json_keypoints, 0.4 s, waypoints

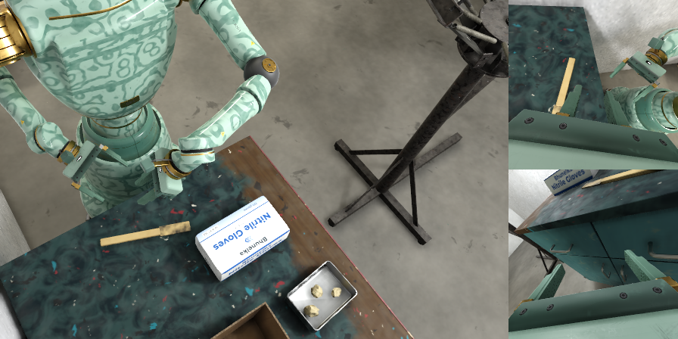R 296 -145 742, 75 48 -46, 43 -88 -22, 110. L 444 -113 888, -24 -60 -76, -93 37 1, 42. Camera 939 -266 1871, -35 37 -86, 58 81 12
{"right": {"points": [206.0, -202.8, 797.5, 267.5, -88.1, 756.5, 323.6, -201.9, 728.1]}, "left": {"points": [473.0, -40.6, 979.5, 414.9, -101.5, 888.4, 472.5, -124.3, 888.1]}}

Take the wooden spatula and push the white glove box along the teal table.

{"right": {"points": [206.6, -202.8, 796.9, 268.1, -88.1, 755.9, 324.2, -201.9, 727.6]}, "left": {"points": [516.5, -74.1, 956.2, 458.3, -134.9, 865.2, 515.9, -157.7, 864.7]}}
